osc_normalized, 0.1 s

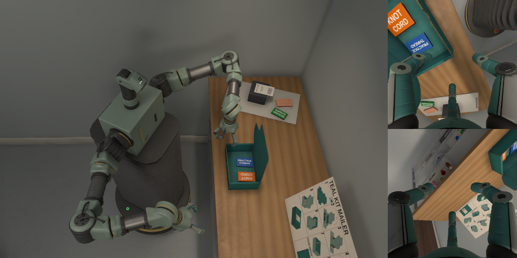R 495 -304 1059, 33 34 -88, 63 62 47, 81, tips 0 -49 146, 42 24 147, -42 24 147. L 436 194 1005, 0 0 -100, -88 -47 0, 87, tips 0 51 147, 45 -26 147, -45 -26 146. Base. Camera 687 -673 2356, -26 51 -82, 89 46 0

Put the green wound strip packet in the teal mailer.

[-0.003, 0.014, 0.006, 0.000, 0.000, 0.000, -0.15, 0.000, 0.000, 0.000, 0.000, 0.000, 0.000, 0.000, 0.000, 0.000, -0.004, 0.013, -0.003, 0.000, 0.000, 0.000, -0.23, 0.000, 0.000, 0.000, 0.000, 0.000, 0.000, 0.000, 0.000, 0.000, -0.011, 0.135, -0.027]
